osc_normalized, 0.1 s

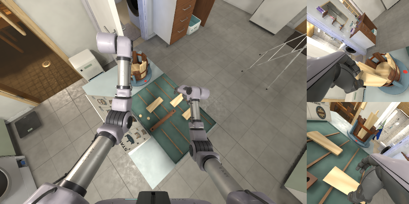R 571 -205 69, 0 0 -100, 75 67 0, 65, tips 15 7 124, 24 86 125, 5 86 125, -11 40 66, -27 38 60. L 711 188 353, 12 23 -97, -98 21 -7, 10, tips 15 -34 124, 21 -59 125, 5 -58 125, -12 -43 56, -28 -40 51. Base. Head 0 69. Camera 216 0 856, 36 0 -93, 0 -100 0

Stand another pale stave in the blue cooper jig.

[0.000, 0.000, 0.000, 0.000, 0.000, 0.000, -0.35, 0.000, 0.000, 0.000, 0.000, 0.000, 0.000, 0.000, 0.000, 0.000, 0.000, 0.000, 0.000, 0.000, 0.000, 0.000, 0.011, -0.008, -0.056, 0.028, -0.017, -0.027, 1.00, 0.000, 0.000, 0.000, 0.000, 0.000, 0.000, 0.000, 0.000, 0.000, 0.000, 0.000, 0.000, 0.000, 0.000, 0.000, 0.000, 0.000, 0.000, 0.000, 0.000]
